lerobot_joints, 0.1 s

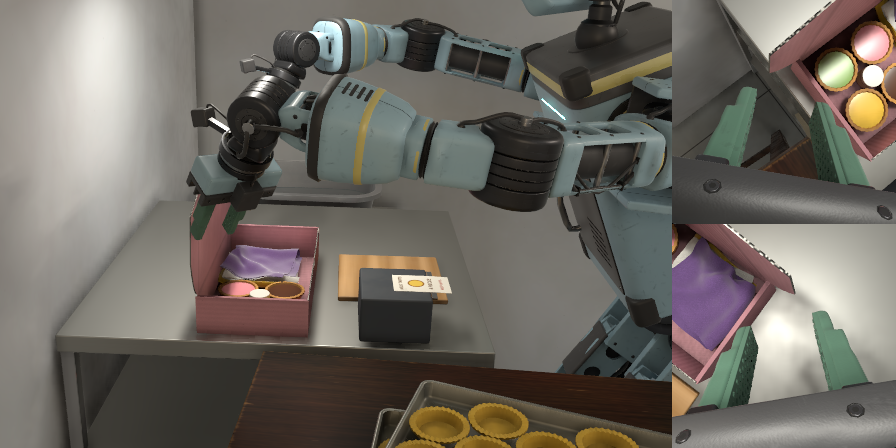R joints 125 23 -99 64 104 -61 -9, 697 -104 201, 35 35 -87, 74 -67 4, 42. L joints 119 44 -87 58 105 -71 -37, 695 345 203, 37 -34 -86, -75 -66 -6, 41. Torso joints 432. Base. Camera 509 1333 580, 2 -94 -35, -100 -3 3
{"right_j1.pos": 125.2, "right_j2.pos": 22.5, "right_j3.pos": -99.5, "right_j4.pos": 63.5, "right_j5.pos": 104.1, "right_j6.pos": -60.6, "right_j7.pos": -9.1, "right_grip.pos": 38, "left_j1.pos": 118.9, "left_j2.pos": 43.8, "left_j3.pos": -86.8, "left_j4.pos": 57.6, "left_j5.pos": 104.5, "left_j6.pos": -71.3, "left_j7.pos": -37.3, "left_grip.pos": 37, "t1.pos": 432.5, "forward.pos": 0.0, "left.pos": 0.0, "turn_left.pos": 0.0}

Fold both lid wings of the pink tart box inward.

{"right_j1.pos": 125.1, "right_j2.pos": 21.9, "right_j3.pos": -99.4, "right_j4.pos": 62.3, "right_j5.pos": 104.1, "right_j6.pos": -60.8, "right_j7.pos": -9.5, "right_grip.pos": 38, "left_j1.pos": 118.6, "left_j2.pos": 42.5, "left_j3.pos": -86.4, "left_j4.pos": 54.6, "left_j5.pos": 105.3, "left_j6.pos": -72.1, "left_j7.pos": -38.3, "left_grip.pos": 37, "t1.pos": 432.5, "forward.pos": 0.1, "left.pos": -0.2, "turn_left.pos": 0.0}
